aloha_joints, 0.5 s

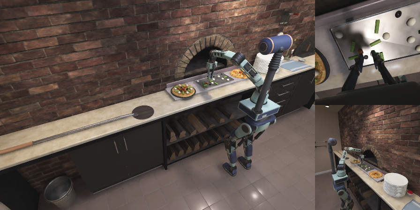R joints -57 44 -61 83 38 76 -8, 544 182 83, 0 -1 -100, 3 -100 1, 30. Torso joints 407. Base. Camera -863 1353 1030, 75 -28 -60, -38 -92 -5
[-0.990, 0.766, -1.061, 1.441, 0.663, 1.328, -0.141, 0.22, 0.407, 0.000, 0.000, 0.000]

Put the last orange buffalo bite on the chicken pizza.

[-1.012, 0.814, -1.048, 1.422, 0.706, 1.311, -0.109, 0.22, 0.406, 0.000, 0.000, 0.000]
